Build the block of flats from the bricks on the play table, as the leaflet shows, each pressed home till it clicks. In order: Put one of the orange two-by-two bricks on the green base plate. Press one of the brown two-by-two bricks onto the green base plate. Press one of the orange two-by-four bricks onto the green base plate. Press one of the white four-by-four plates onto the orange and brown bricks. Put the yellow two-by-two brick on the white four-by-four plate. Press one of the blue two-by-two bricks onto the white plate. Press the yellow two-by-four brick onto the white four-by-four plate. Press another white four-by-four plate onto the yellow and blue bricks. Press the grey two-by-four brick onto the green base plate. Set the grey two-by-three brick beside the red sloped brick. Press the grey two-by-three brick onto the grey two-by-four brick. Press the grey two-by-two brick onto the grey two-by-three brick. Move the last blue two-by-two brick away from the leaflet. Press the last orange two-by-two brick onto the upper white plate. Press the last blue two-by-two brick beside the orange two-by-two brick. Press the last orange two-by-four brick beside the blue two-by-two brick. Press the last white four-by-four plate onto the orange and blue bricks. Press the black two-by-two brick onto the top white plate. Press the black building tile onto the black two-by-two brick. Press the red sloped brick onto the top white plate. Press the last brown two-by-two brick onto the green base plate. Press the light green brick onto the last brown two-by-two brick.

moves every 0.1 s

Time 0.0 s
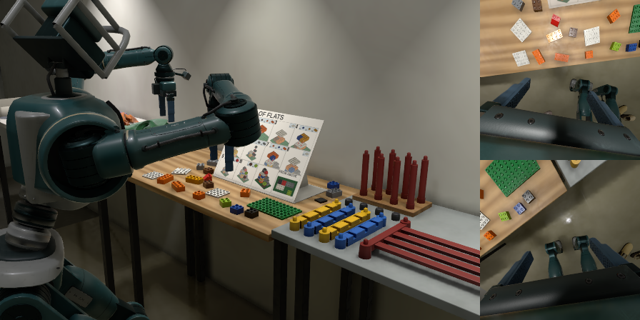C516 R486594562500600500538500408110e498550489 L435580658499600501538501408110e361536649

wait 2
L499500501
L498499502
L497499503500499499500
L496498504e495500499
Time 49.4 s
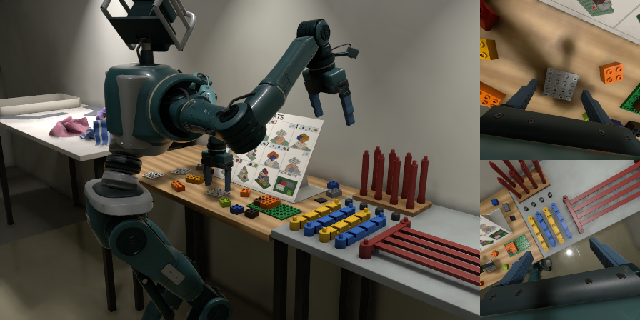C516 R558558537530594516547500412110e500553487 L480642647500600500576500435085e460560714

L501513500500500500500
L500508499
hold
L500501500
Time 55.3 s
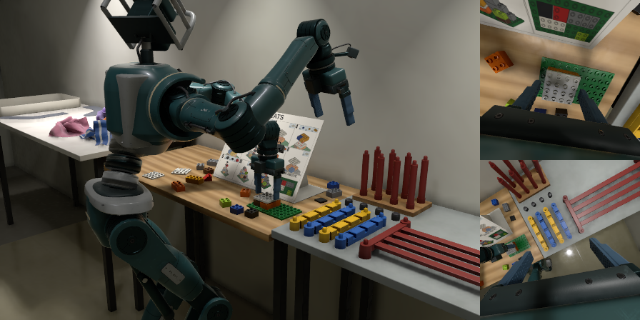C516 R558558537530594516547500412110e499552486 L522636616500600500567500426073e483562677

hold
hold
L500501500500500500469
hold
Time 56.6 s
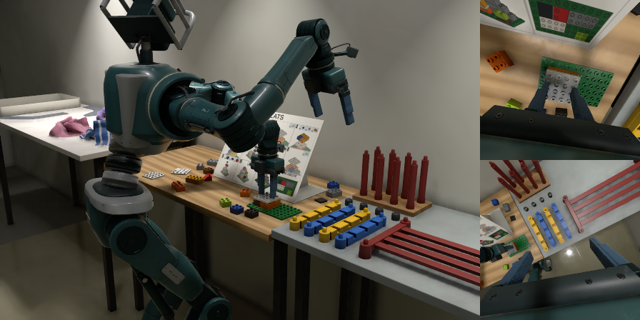C516 R557558537530594516547500412110e499552486 L522637616500600500567500426042e483562677

L500518500
L500520500
L500521500500500500500
L500520500
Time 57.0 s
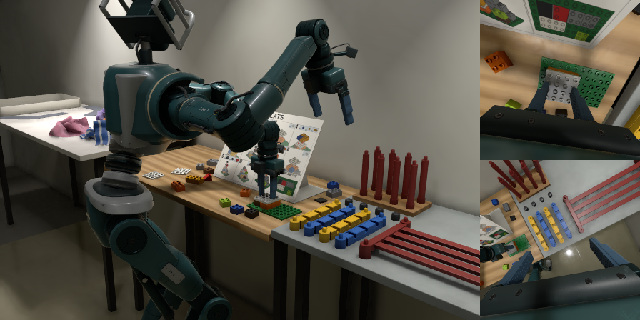C516 R557558537530594516547500412110e499552486 L522637616500600500567500426042e483563677

hold
hold
hold
L500506500
L500491500499501500512e500492504
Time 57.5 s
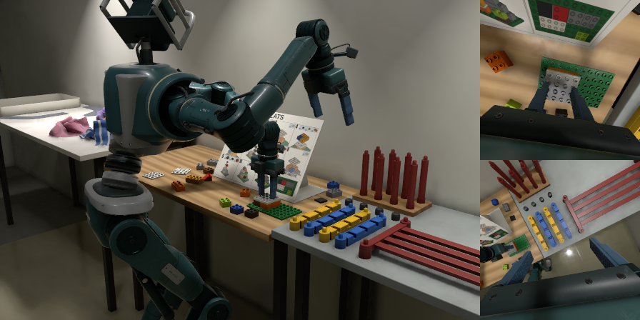C516 R558559537530594516547500412110e499552486 L522637616499600500567501426042e483563676

L500469502500504499500e500478507
L499448504501507498500e499468510
L497443507501510498500e496467513
L496445511501511499500e493468516
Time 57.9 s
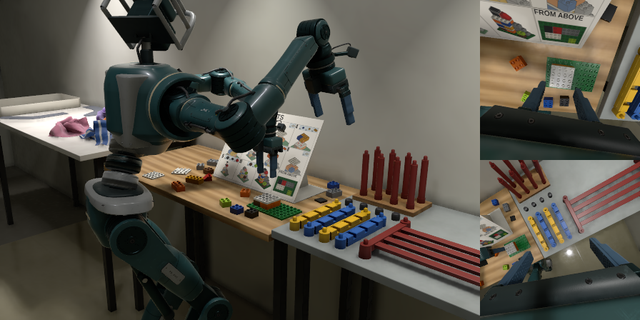C516 R558558537530594516547500412110e499552486 L521619617502600501560500420054e482552680

L494448518501512499500e490471520
L492450523501513499500e487473523
L489456530501513498500e483476528
L486463537502514498500e478480533
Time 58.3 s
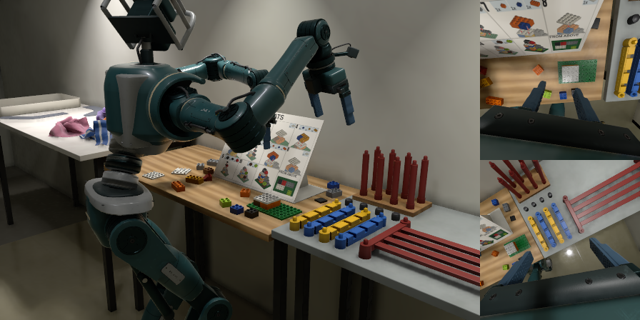C516 R558558537530594516547500412110e499552486 L517596629505600502542499409054e477540691

L483469543502515498500e473486538
L482474546501516498500e469492540
L481480547501517498500e465495540
L480485549501518498500e460498540
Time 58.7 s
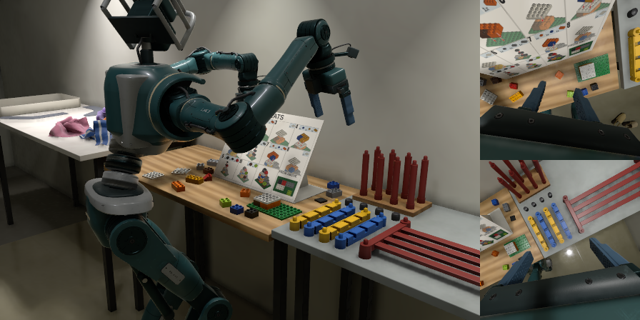C516 R558558537530594516547500412110e499552486 L509585649510600501518500402054e463535708

L479486549501518497500
L478487548500518497500
L478487546500519497500
L479488546500519497500
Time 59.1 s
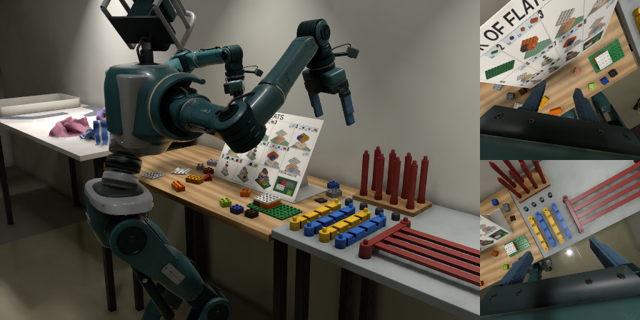C516 R558558537530594516547500412110e499552486 L499579670515599498490499400054e444537723

L481488546500519497500
L482488546500519497500
L484488547500520497500e455506512
L486489549500520497500
